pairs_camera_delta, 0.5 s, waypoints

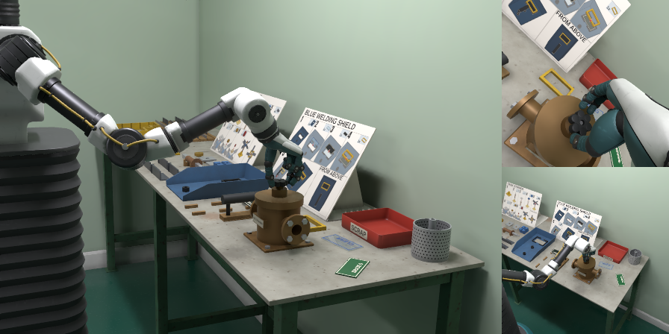R 79 35 1577, -2 97 25, 83 -12 54, 41, tips 16 18 124, 24 74 126, 5 74 125, -10 41 57, -22 40 52. Base. Camera 577, 2 -97 -24

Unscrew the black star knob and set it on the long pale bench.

position x=+38 y=+0 z=+3 rotation rx=+0.0 ry=+0.1 rz=+0.0 grip=-2 thumb thumb_x=-2 thumb_y=-3 thumb_z=+0 index index_x=+0 index_y=+4 index_z=+0 middle middle_x=+1 middle_y=+5 middle_z=+0 ring ring_x=+0 ring_y=-1 ring_z=+8 little little_x=+1 little_y=-1 little_z=+7 | base forward=+0 left=+0 turn_left=+0.0
